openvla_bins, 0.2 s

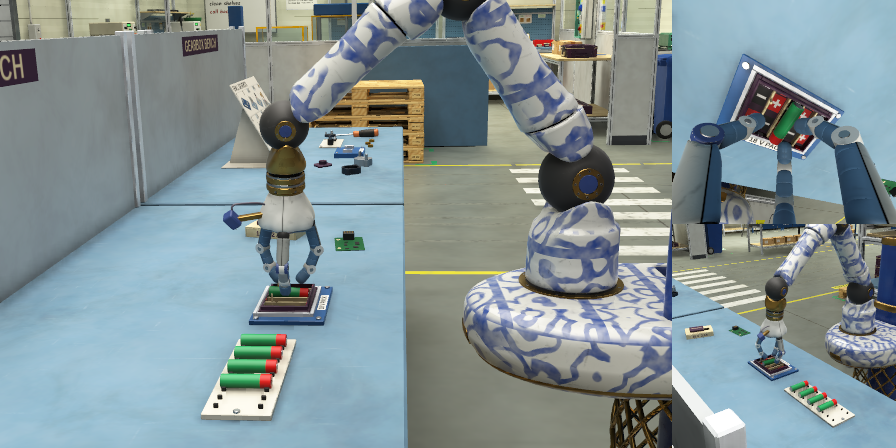R -77 86 1291, 0 93 36, 8 -36 93, 35, tips 0 -33 147, 18 12 146, -18 11 146. Base. Camera 1311, -2 -97 -24

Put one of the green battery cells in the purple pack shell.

127 131 124 112 130 126 73 128 130 128 128 128 129 128 128 128 128 128 128
